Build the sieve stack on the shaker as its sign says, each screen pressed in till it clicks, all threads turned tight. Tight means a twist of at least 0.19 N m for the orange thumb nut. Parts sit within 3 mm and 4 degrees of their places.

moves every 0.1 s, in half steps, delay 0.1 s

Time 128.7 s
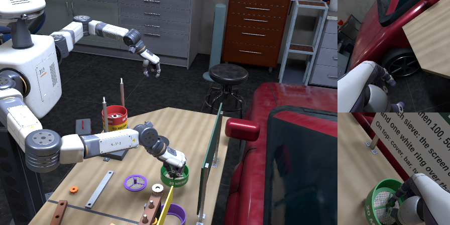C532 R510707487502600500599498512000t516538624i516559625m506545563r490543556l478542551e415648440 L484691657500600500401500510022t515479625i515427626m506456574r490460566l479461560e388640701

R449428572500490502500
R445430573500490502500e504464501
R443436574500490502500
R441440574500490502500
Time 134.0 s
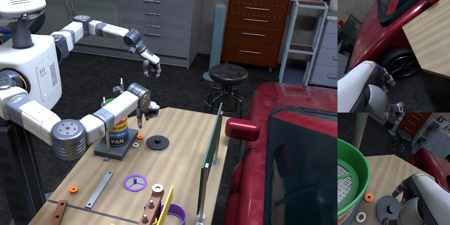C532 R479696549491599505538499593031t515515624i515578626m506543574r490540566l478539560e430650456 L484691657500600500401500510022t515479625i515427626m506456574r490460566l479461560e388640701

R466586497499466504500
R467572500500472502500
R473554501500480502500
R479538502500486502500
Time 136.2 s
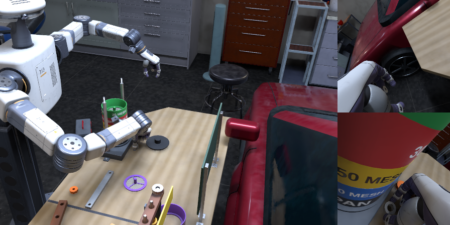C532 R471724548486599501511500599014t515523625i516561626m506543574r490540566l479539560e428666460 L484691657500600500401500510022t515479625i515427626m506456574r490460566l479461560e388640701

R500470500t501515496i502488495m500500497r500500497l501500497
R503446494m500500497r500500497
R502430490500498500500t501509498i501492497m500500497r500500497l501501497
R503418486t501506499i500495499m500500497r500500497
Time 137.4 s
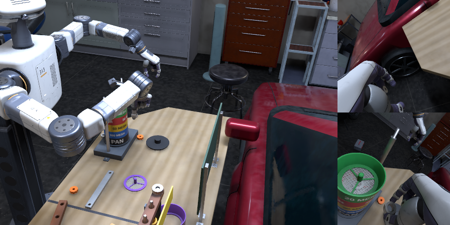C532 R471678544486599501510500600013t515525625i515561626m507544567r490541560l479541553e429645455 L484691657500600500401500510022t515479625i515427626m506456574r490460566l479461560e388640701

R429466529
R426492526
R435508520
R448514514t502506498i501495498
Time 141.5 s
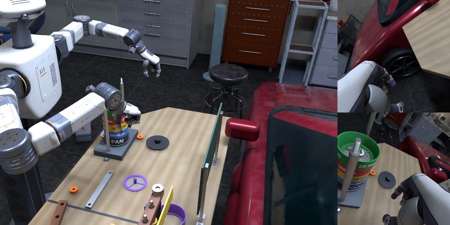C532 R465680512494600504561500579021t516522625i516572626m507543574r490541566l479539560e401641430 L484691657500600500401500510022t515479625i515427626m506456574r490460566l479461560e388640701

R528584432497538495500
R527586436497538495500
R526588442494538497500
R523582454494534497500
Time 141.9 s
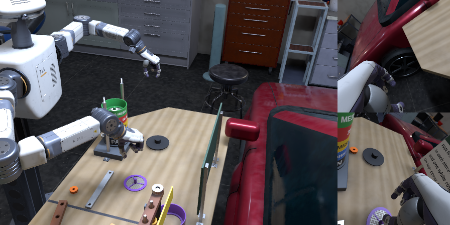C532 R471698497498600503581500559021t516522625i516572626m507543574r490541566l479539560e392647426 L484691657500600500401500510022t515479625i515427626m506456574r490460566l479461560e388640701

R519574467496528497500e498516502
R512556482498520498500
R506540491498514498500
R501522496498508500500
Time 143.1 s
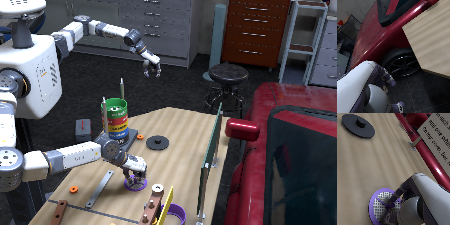C532 R475722491500600500591500541010t515529625i515564626m507543574r490541566l479539560e392655427 L485691657500600500401500510022t515479625i515427626m506456574r490460566l479461560e388640701

Rt500504500i501493500
Rt500505500i501493500
Rt500505500i501493500
Rt500502499i500496498
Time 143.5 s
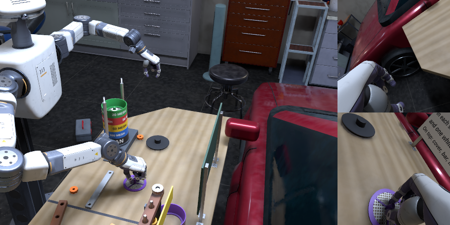C532 R475722491500600500591500541002t515533625i516557627m507543574r490541566l479539560e392655427 L484691657500600500401500510022t515479625i515427626m506456574r490460566l479461560e388640701

Rt501506498i501492497m500500499r500500499l500500499
Rt501511496i502489495m500500497r500500497l500500497
Rt501513496i502488496
R500498500t501513496m500500497r500500497l501500497
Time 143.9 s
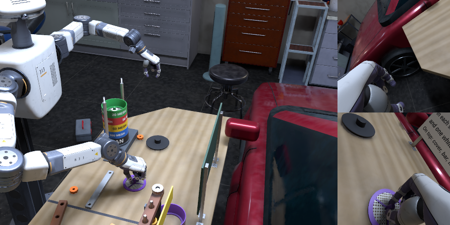C532 R475722491500600500591500541001t515534624i516555626m507543573r490541564l479540558e392655427 L484691657500600500401500510022t515479625i515427626m506456574r490460566l479461560e388640701

R500484498500502500500m500500497r500500497l501501498
R503470494500504500500i502487495m500500497l501501498
R517464477500512500500m500500497r500500497l500500498
R533466458500520500500
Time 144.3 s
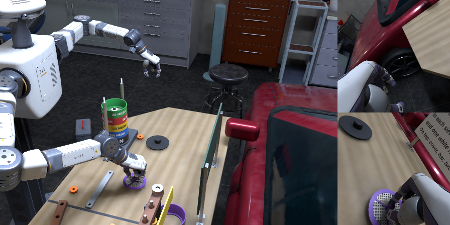C532 R475718490500600500592500539000t515534624i516555626m507543569r490541561l479540555e391654427 L484691657500600500401500510022t515479625i515427626m506456574r490460566l479461560e388640701

R546466442500526500500m500500497r500501497l500500498
R552466433500530500500
R557466430500532500500m500500497r500501498l500501498
R557472428500532500500e519486506
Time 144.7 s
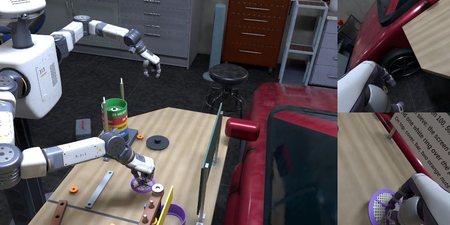C532 R485711477500600500598500520000t515534624i516555626m507544566r490541558l479540553e392652427 L484691657500600500401500510022t515479625i515427626m506456574r490460566l479461560e388640701

R557478426498532500500m500501498r500501498
R555484425498532500500
R554492423500532500500
R554498421500532498500
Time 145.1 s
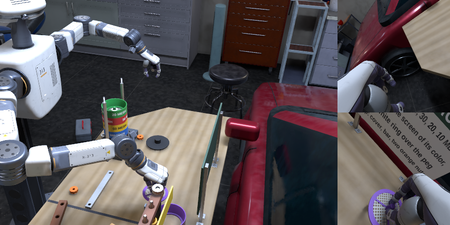C532 R497707460500600500600500496001t515534624i516555626m507545564r490542556l478541551e396650428 L484691657500600500401500510022t515479625i515427626m506456574r490460566l479461560e388640701

R545504429498528498500
R536506440498524500500
R525506454498518500500
R519506467498512500500
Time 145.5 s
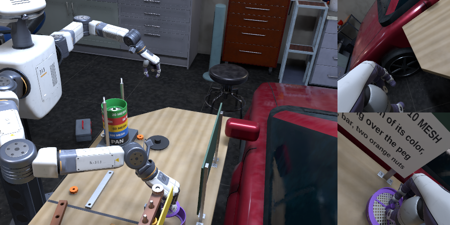C532 R506707446500600500597500476001t515534624i516555626m507545564r490542556l478541551e401651431 L484691657500600500401500510022t515479625i515427626m506456574r490460566l479461560e388640701

R510504482500506500500
R503500494500502500500
hold
R500500502
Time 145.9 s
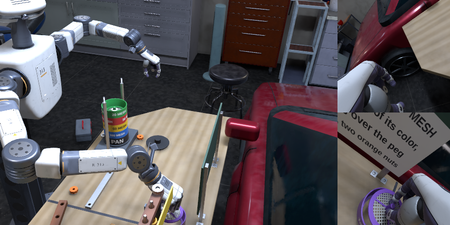C532 R508708443500600500596500472001t515534624i516555626m507545564r490542556l478541551e403651432 L484691657500600500401500510022t515479625i515427626m506456574r490460566l479461560e388640701

hold
hold
R502512500498500498500
R504526499499500496500
R504540499e503512505
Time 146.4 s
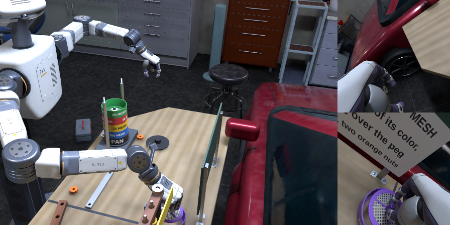C532 R508709443501600500596499472001t515534624i516555626m507545564r490542556l478541551e403652432 L484691657500600500401500510022t515479625i515427626m506456574r490460566l479461560e388640701

R502546498e505510505
R500544500
R498538500t503512497i502488496m500500499r499501500l500501499
R500528500
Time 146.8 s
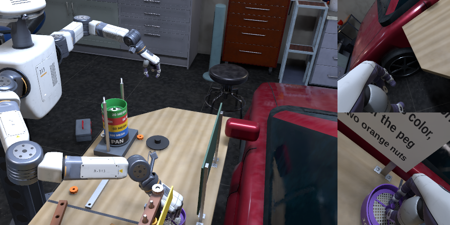C532 R509718443502600500596498473001t515534624i516555626m507545564r490542556l478541551e404654433 L484691657500600500401500510022t515479625i515427626m506456574r490460566l479461560e388640701

R500522500
R500518500
R498522500
R498528500
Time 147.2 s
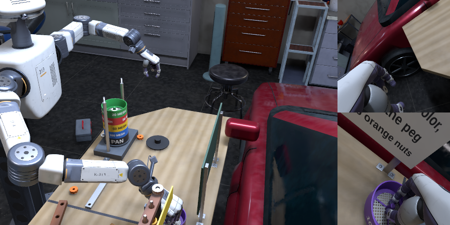C532 R509721443502600499596497472001t515534625i516555626m507545563r489543556l478542551e404656434 L484691657500600500401500510022t515479625i515427626m506456574r490460566l479461560e388640701

R500532500
R500534500500500502500t501512496i502487495
hold
hold
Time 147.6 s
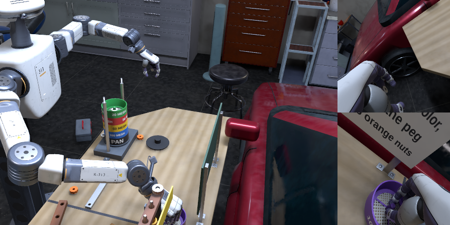C532 R509722443503600499596497472001t515534624i516555626m507545563r489543556l478542551e405657434 L484691657501600500401501510022t515479625i515427626m506456574r490460566l479461560e388640701

hold
R498514500
R498494502
R491472517
R476450538500498500500
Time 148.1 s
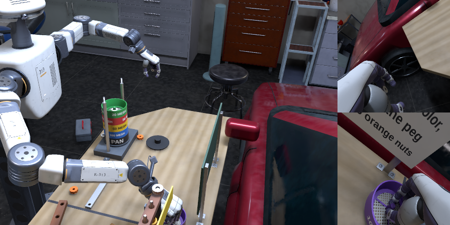C532 R509721443502600499596498472001t515534624i516555626m507545563r489543556l478542551e404656434 L484691657500600500401500510022t515479625i515427626m506456574r490460566l479461560e388640701

R461438564498496500500
R454442581500496500500e479474484
R455446585500496500500e488476489
R457448585500494502500e497480495
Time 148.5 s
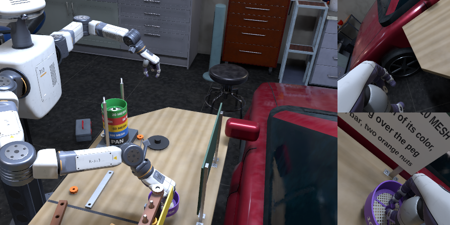C532 R501710455502600499597497474001t515534624i516555626m507545563r489543556l478542551e400652431 L484691657500600500401500510022t515479625i515427626m506456574r490460566l479461560e388640701

R458446588502494502500e502482498
R458442592502494502500
R459440592
R462442588500496502500
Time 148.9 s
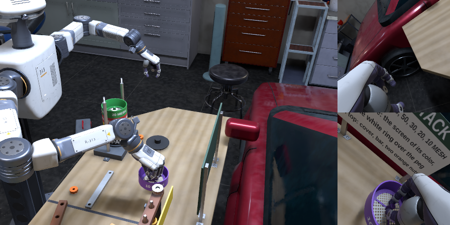C532 R492698474502600499598498478001t515534624i516555626m507545563r489543556l478542551e400648430 L484691657500600500401500510022t515479625i515427626m506456574r490460566l479461560e388640701

R462442588500494502500
R464440591
R464440591502496500500e545474529
R464442591502496500500e548470534
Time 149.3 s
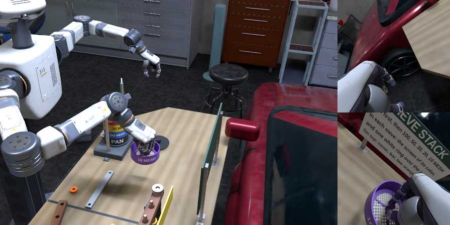C532 R484686493502600499598498481001t515534624i516555626m507545563r489543556l478542551e406645433 L485691657500600500401500510022t515479625i515427626m506456574r490460566l479461560e388640701

R466444591500496502500e553468539
R466444591500496502500
R464446591502496502500
R459452592502496502500
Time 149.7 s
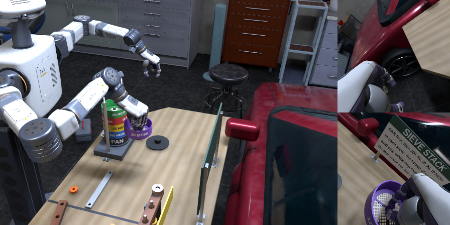C532 R477673513501600499599498484001t515534624i516555626m507545563r489543556l478542551e417638442 L484691657500600500401500510022t515479625i515427626m506456574r490460566l479461560e388640701

R455456595500496500500
R449464594500496500500e551458571
R441476590500496502500e541442569
R434488587500496502500e534434568
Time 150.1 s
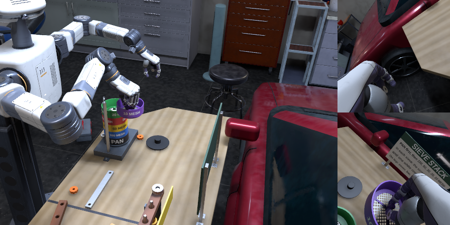C532 R467664533501600500599499486001t515534624i516555626m507545563r489543556l478542551e429631455 L485691657500600500401500510022t515479625i515427626m506456574r490460566l479461560e388640701

R435502571e523440560
R441510554502498500500e513450547
R454514538e507460536
R467512524500498502500e506476530
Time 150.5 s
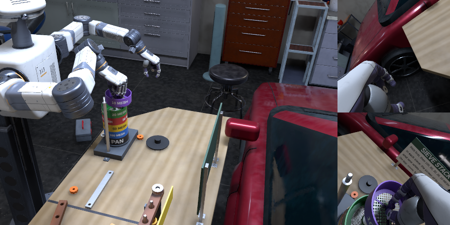C532 R454664548501600500599499488001t515534624i516555626m507545563r489543556l478542551e434619468 L484691657500600500401500510022t515479625i515427626m506456574r490460566l479461560e388640701

R481508513500498502500e504490511
Re502500502
hold
hold
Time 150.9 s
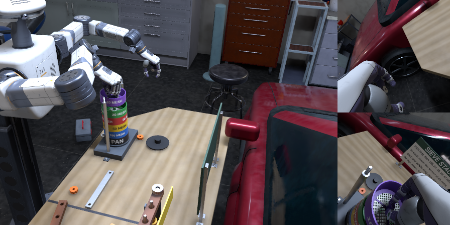C532 R449665552500600500599500489001t515534624i516555626m507545563r489543556l478542551e435615472 L484691657500600500401500510022t515479625i515427626m506456574r490460566l479461560e388640701

R504510499501500496500
R505520497500500492500
R502522498
R500520500
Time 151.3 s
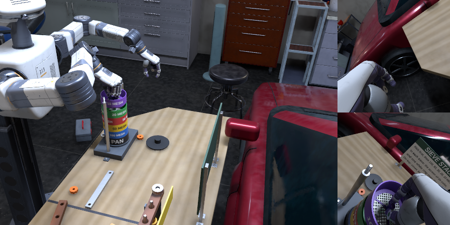C532 R450668552503600500599497490001t515534624i516555626m507545563r489543556l478542551e436617472 L484691657500600500401500510022t515479625i515427626m506456574r490460566l479461560e388640701

R500516500
R500510500
hold
R500502500
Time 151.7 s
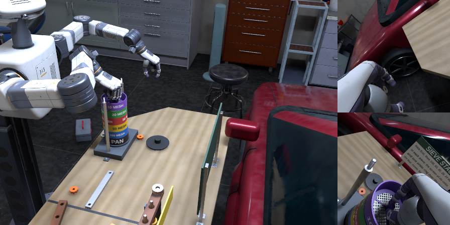C532 R450671551504600500599496490001t515534624i516555626m507545563r489543556l478542551e436618472 L484691657500600500401500510022t515479625i515427626m506456574r490460566l479461560e388640701

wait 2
R500498500t501509498i502490497
Rt500503499i500497499
R500496500t500499500i500501500
Rt500497500i499503500
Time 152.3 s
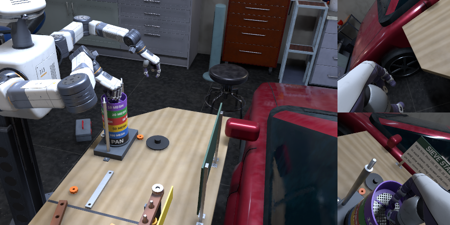C532 R450671552504600500599496490002t515533624i516555626m507545563r489543556l478542551e436618472 L484691657500600500401500510022t515479625i515427626m506456574r490460566l479461560e388640701

Rt500495500i499505500
R500496500t500485500i499519499m500499505r500498503l501498504
R500482500t500489500i499516499m500499504r501497504l500499503
R502466500t501494500i500510499m500499508r500498507l501498506
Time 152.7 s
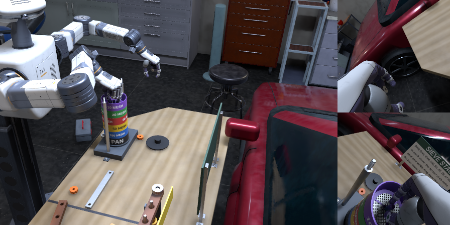C532 R450670552504600500599496490012t515526624i515563626m507544564r489542557l478541551e436618472 L484691657500600500401500510022t515479625i515427626m506456574r490460566l479461560e388640701

R514454503502504500500i500502500m499500506r500499505l500499503
R529452508506510501500t500501500m499500506r500499503
R560464514510518500500r500500502l500500502e500488510
R586480519514526501500m500500502r500500502e507498518
